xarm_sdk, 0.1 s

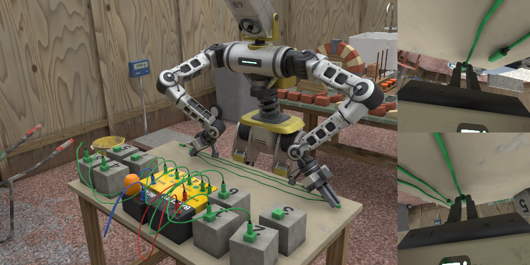R 273 -196 32, 1 -71 -71, 100 1 1, 13. L 268 475 31, -1 70 -71, -100 -3 -1, 13. Base. Camera 1355 965 724, -65 -67 -35, -70 71 -5
right.set_servo_cartesian([273.1, -196.0, 32.4, 179.5, 44.9, 90.0])
right.set_gripper_position(98)
left.set_servo_cartesian([267.9, 475.2, 31.2, -179.5, 44.7, -88.2])
left.set_gripper_position(98)
base.move(0.0, 0.0, 0.0)

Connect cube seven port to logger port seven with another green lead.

right.set_servo_cartesian([291.7, -190.5, 73.1, 177.8, 42.7, 86.3])
right.set_gripper_position(2)
left.set_servo_cartesian([287.0, 469.3, 72.5, -177.6, 42.8, -84.5])
left.set_gripper_position(1)
base.move(-0.1, 0.0, 0.0)
